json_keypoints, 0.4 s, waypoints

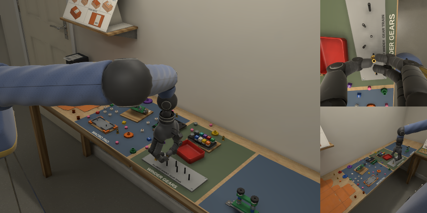R 711 -334 848, 0 0 -100, -98 -21 0, 1, tips 0 -13 159, 15 12 161, -15 9 159. Base. Camera 224 -1320 1699, 37 79 -49, 91 -42 1
{"arm": {"points": [711.2, -333.5, 968.5, 721.6, -331.4, 848.5, 701.1, -335.8, 848.5], "thumb": [0.0, -13.4, 158.5], "index": [15.2, 11.6, 160.6], "middle": [-15.2, 8.6, 158.9]}, "base": [0.0, 0.0, 0.000]}

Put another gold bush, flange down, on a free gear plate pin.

{"arm": {"points": [711.3, -332.6, 965.6, 721.2, -330.5, 845.6, 701.6, -334.8, 845.6], "thumb": [0.0, -11.0, 157.1], "index": [15.2, 8.3, 158.9], "middle": [-15.2, 8.4, 158.8]}, "base": [-0.1, 0.2, 0.000]}
